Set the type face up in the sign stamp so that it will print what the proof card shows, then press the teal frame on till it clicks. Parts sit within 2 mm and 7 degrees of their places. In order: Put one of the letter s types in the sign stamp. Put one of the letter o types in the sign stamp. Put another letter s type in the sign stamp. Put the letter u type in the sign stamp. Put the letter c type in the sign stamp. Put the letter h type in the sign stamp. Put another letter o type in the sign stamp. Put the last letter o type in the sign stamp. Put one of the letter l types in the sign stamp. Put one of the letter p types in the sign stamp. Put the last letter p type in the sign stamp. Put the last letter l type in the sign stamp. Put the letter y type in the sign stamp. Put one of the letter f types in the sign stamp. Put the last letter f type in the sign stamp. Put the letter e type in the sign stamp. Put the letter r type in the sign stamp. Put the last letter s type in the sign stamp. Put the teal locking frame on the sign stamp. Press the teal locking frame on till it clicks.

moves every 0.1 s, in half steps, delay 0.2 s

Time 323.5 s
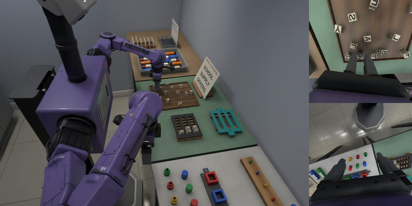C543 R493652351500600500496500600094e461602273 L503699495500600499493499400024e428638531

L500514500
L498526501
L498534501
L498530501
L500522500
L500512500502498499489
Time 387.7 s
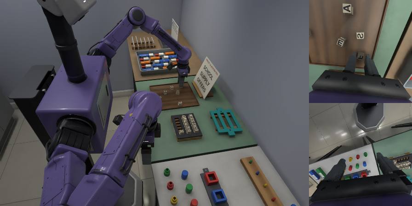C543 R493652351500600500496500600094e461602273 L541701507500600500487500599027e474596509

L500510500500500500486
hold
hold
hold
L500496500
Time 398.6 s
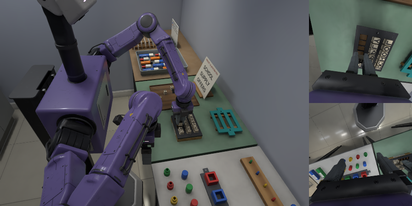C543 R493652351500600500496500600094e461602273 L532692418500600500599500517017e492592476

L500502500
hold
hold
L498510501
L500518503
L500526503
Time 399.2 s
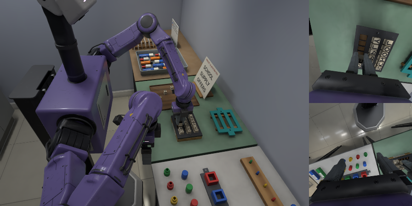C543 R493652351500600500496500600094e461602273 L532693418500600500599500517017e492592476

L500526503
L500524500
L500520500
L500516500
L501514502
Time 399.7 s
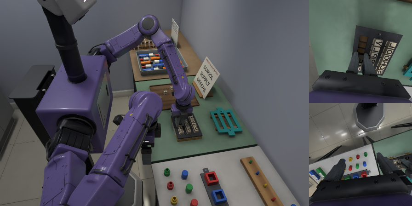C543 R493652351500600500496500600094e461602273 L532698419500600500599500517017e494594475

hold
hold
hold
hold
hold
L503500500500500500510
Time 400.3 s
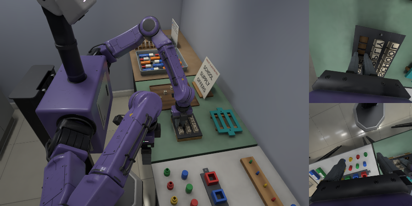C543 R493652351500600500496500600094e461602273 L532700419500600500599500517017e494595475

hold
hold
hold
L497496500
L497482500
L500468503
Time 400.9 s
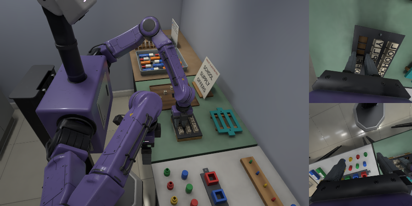C543 R493652351500600500496500600094e461602273 L533700419500600500599500517027e494595475

L501466519500502500500
L502474540500506500500e483492539
L506484577500510500500e477500568
L507492613500516500500e467506592
L509496643500520500500e454512611
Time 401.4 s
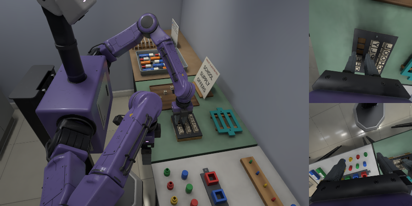C543 R493652350500600500496500600094e461602273 L533695422500600500599500516027e492593477

L507498662500522500500e442518619
L509500672500522500500e436524617
L507500676500522500500e428528613
L509500678500524500500e425536605
L507500676503524500500e423542596
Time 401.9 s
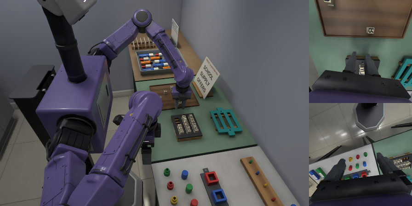C543 R493652351500600500496500600094e461602273 L534694450500600499600500503027e484595497

L508502671503524500500
L507502659503520500500
L507504630501516502500
L505506597501512502500
L504514558
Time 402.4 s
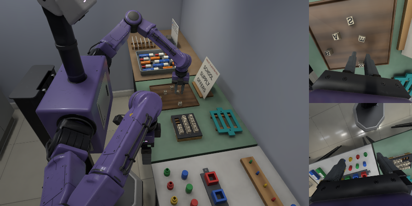C543 R493652351500600500496500600094e461602273 L536694482500600500599500487027e469602516

L501522529502504499500
L501526512
L500522503
hold
L500506500
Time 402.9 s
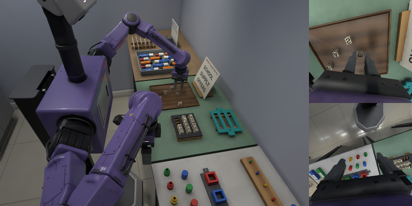C543 R493652351500600500496500600094e461602273 L537697492500600500599500483027e466606520

hold
hold
hold
L500514500
L500526500
L500532500
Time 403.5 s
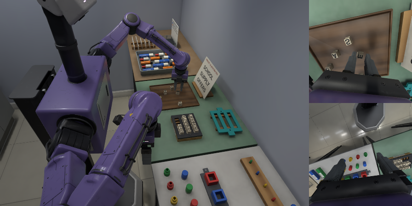C543 R493652351500600500496500600094e461602273 L537699492500600500599500483027e466607519

L500530500
L500520500
L500512500500500500486
hold
hold
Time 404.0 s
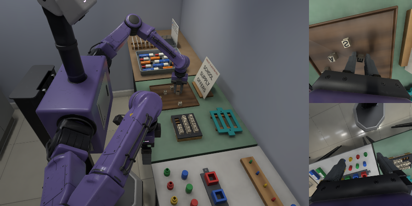C543 R493652351500600500496500600094e461602273 L537704492500600500599500483027e468608519

hold
L500496500500500500494
L500472500e487496506
L499444498e477486509
L498426484500498500500e481478504
L496426463500494500500
L494442426500490500500
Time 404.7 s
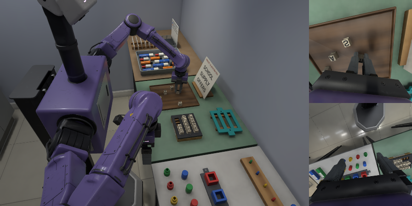C543 R493652351500600500496500600094e461602273 L537701492500600500599500483017e467608519

L492460393500484500500
L490478365500482500500e546456448
L487488347498478501500e559456434
L486496338498478501500e566460421
L485500334498476501500e568462410
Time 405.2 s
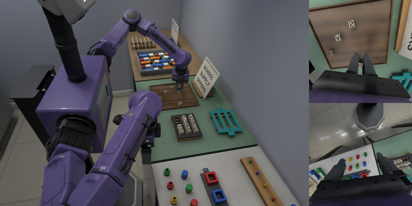C543 R493652351500600500496500600094e461602273 L536690478500600500600500490017e469600515

L486502331498476501500e569466400
L486500331498478501500e566470392
L486500338498478501500e559474390
L487500350497480500500e551482393
L489500378499484498500e538488412
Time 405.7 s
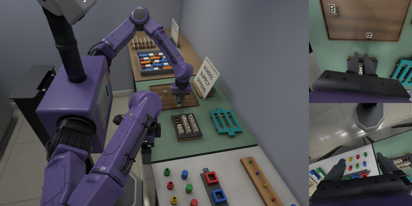C543 R493652351500600500496500600094e461602273 L533690447500600501600500505017e482593498

L491502408499488498500
L495508445
L498516472
L500516490
L502514499
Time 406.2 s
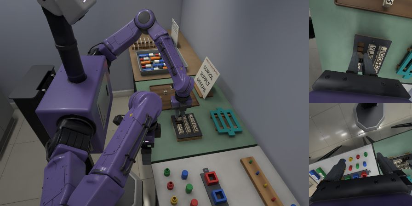C543 R493652350500600500496500600094e461602273 L531690424500600501599500516017e489590481

L500510500
hold
L500504500
hold
hold
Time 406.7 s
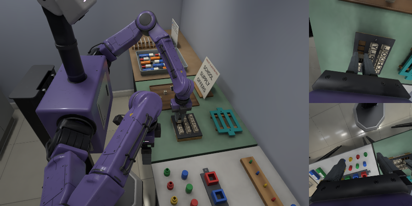C543 R493652351500600500496500600094e461602273 L531693423500600500599500516017e490591480

hold
L500510500
L500520500
L500526500
L500526500
L500524500
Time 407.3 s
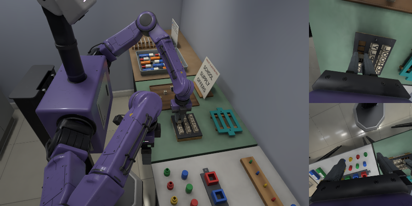C543 R493652351500600500496500600094e461602273 L531695423500600500599500516017e491592479

L500522500
L500518500
L503514500
hold
hold
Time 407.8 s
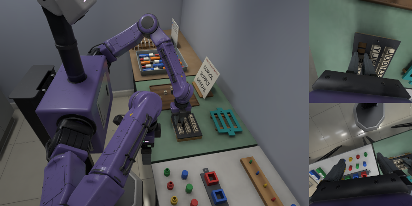C543 R493652351500600500496500600094e461602273 L531699423500600500599500516017e493594478

hold
hold
L501502502500498500510
hold
hold
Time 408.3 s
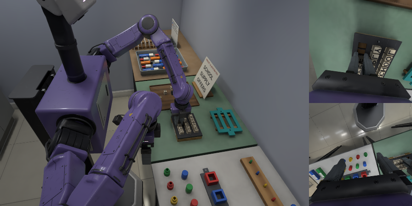C543 R493652351500600500496500600094e461602273 L531700423500600500599500516017e493594478

L500500500500500500500
L499496498
L500482500
L501466504
L504464527
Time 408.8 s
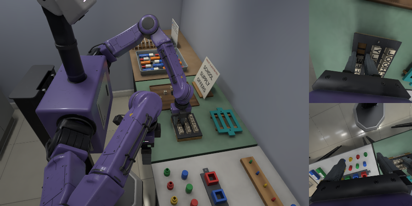C543 R493652351500600500496500600094e461602273 L532700423500600500599500517027e493594478

L508472556e477494551
L515484600e468504579
L521492637e459512601
L525496664500502500500e449516607
L524500669e445522605
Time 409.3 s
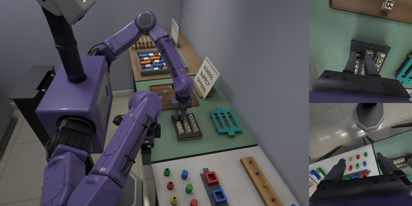C543 R493652350500600500496500600094e461602273 L533694432500600500599500517027e490592484

L520502650
L515506622
L508516577
L505524541
L503526515
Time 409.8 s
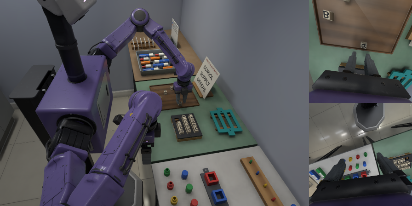C543 R493652351500600500496500600094e461602273 L537695462500600499599500516027e479597504

L501522504
hold
L500506500
hold
hold
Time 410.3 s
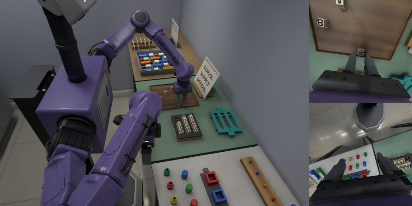C543 R493652351500600500496500600094e461602273 L538699464500600500599500516027e480598505

hold
L500514500
L500526500
L500534500
L500530500
L500520500
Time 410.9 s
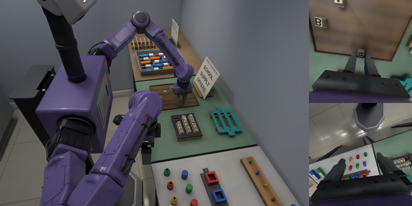C543 R493652351500600500496500600094e461602273 L538701464500600500599500516027e481599504

L500510500500500500486
hold
hold
hold
L500496500
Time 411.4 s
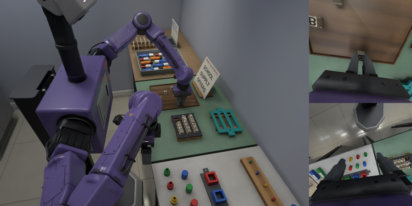C543 R493652351500600500496500600094e461602273 L538704464500600500599500516017e482600503

L500472500500500500494e489492508
L500444500500502500500e479482512
L498428494500514500500
L496428488500530500500
L494442475500560500500
L492458464500588500500
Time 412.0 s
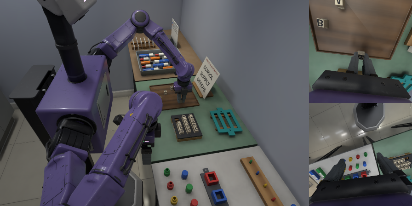C543 R493652351500600500496500600094e461602273 L538697464500600500599500513017e480598505

L490476455500612500500e505518507
L490490448500626500500e512526504
L489496446500634500500e517532500
L488500445500638500500e521530495
L489500444500640500500e521530495
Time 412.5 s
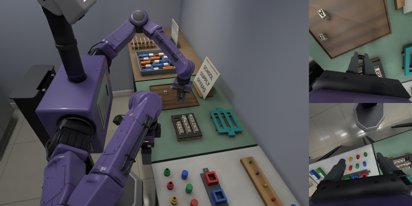C543 R493652351500600500496500600094e461602273 L536690456500600500587500452017e479598506

L489500444500640500500e521530495
L489500444500640500500e523530491
L488500445500640500500e522530489
L487500443500640500500e522530489
L487500443500640500500
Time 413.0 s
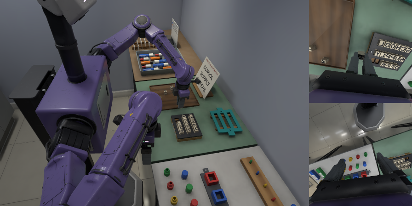C543 R493652351500600500496500600094e461602273 L534690446500600500513500401017e483604505

L488500442500640500500
L489500444498640501500
L489500446498634501500e523530481
L490500451498624501500e520532486
L491500460500602500500
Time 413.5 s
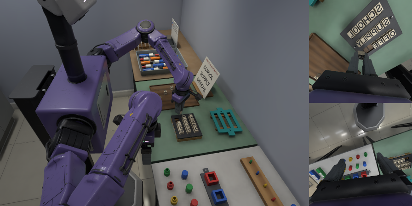C543 R493652351500600500496500600094e461602273 L532690435500600501428500430017e487609502

L494500470500576500500
L497508482500546500500
L499514491
L500516497
L500514500
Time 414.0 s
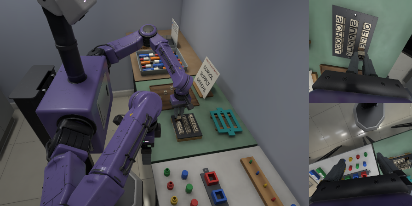C543 R493652351500600500496500600094e461602273 L531691428500600500402500482017e491614499

L500510500
hold
L500504500
hold
hold
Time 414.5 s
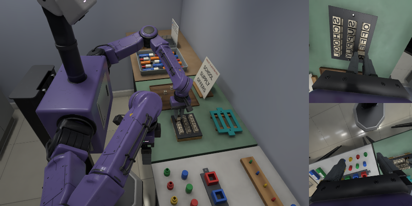C543 R493652351500600500496500600094e461602273 L531693428500600500401500483017e491615498

hold
L497510500
L497520500
L499526498
L500526500
L500524500
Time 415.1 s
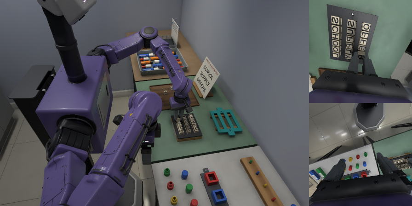C543 R493652351500600500496500600094e461602273 L530695428500600500401500483017e492616498

L500522500
L500518500
L503514500
hold
hold
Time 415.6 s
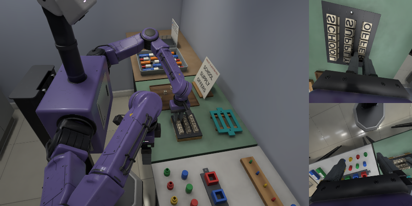C543 R493652351500600500496500600094e461602273 L531699428500600500401500483017e492618498

hold
hold
L503502500500500500510
hold
hold
hold
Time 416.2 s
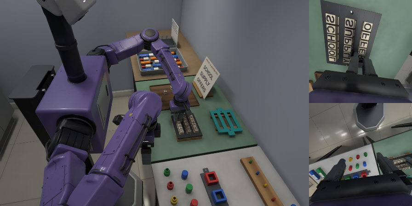C543 R493652351500600500496500600094e461602273 L531700428500600500401500483027e493618497

L497496500
L497482500
L500466503e493490510
L500464514499490498500
L500472534500478500500
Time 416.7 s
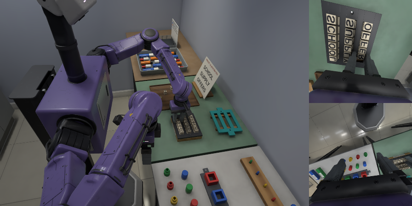C543 R493652351500600500496500600094e461602273 L531698428500600500401500483027e492617498

L499484567500456500500
L496492598500436500500
L496496626500418500500
L495498641500408500500e420498581
L495500648500402500500e411508583
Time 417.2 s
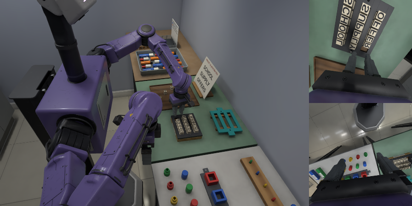C543 R493652350500600500496500600094e461602273 L531694438500600500408500461027e488615504

L496500653500400500500
L494500654501398502500
L494500654501398502500
L494500654501398502500
L494500654501400502500
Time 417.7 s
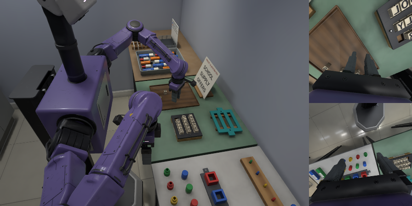C543 R493652351500600500496500600094e461602273 L530694467500600500451500413027e471616519

L495500648500402500500
L495502638501410502500
L497504613501426502500
L497506583503446500500
L499516550503466500500
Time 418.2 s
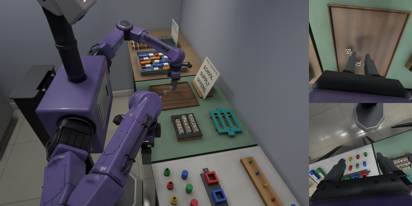C543 R493652351500600500496500600094e461602273 L529694495500600499514499401027e455619528

L500522524
L500524510
L500520503
hold
L500506500
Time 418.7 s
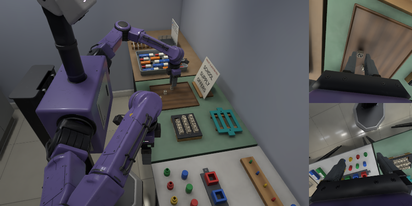C543 R493652351500600500496500600094e461602273 L529698503500600500533500406027e452621529

hold
hold
hold
L500514500e503510500
L500526500
L500534500
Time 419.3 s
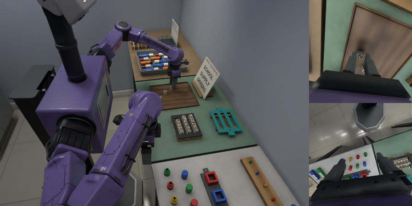C543 R493652351500600500496500600094e461602273 L529699503500600500533501406027e452621529

L500532500
hold
L499512498499502498486
hold
hold
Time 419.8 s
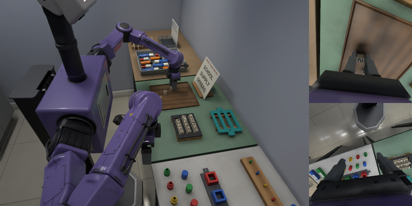C543 R493652351500600500496500600094e461602273 L529704503500600500533500405017e453623529

L500502500500500500500
L500496500500500500494
L500472500
L500444497500498500500
L500428483500490500500
L499428461500478500500
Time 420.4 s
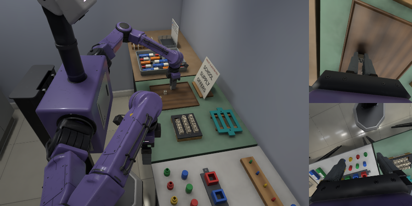C543 R493652351500600500496500600094e461602273 L529702503500600500532500405017e453623529

L501442426501458502500
L502460393501440502500
L502476361498422501500
L502488344498412501500e576452458
L500496334497404500500e588450445
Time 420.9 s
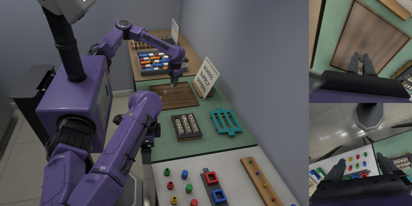C543 R493652351500600500496500600094e461602273 L529690489500600501557501418017e457617527

L500498331500402500500e595448433
L499500329500400500500
L501500328497402500500
L500502334497406500500
L500500345497412500500e580452392
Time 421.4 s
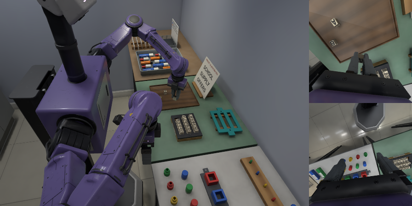C543 R493652351500600500496500600094e461602273 L529690460500600501593501462017e471608517

L500500375499428498500
L500500407497446500500
L501508443497466500500
L502514472
L500516490
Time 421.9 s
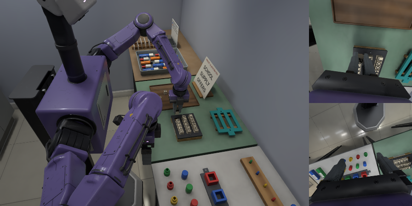C543 R493652350500600500496500600094e461602273 L529690435500600501599500512017e486599498

L502514499
L500510500
hold
L500504500
L500502500
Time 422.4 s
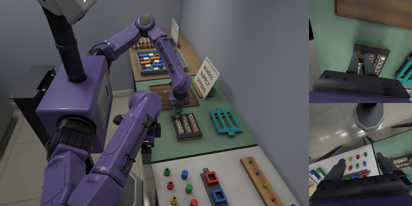C543 R493652351500600500496500600094e461602273 L530693433500600500599500517017e488599495

hold
hold
L500510500
L500520500
L500526500
L501526502
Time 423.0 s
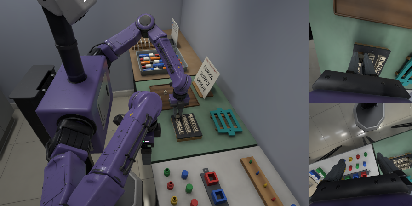C543 R493652351500600500496500600094e461602273 L530694432500600500599500517017e488600495

L500524500
L500522500
L501518502e506514501
L503514500
L503508500
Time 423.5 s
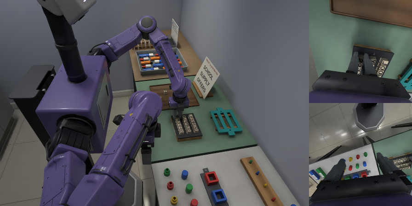C543 R493652351500600500496500600094e461602273 L530699433500600500599500517017e490602494

hold
hold
L503502500502500499510
hold
hold
hold
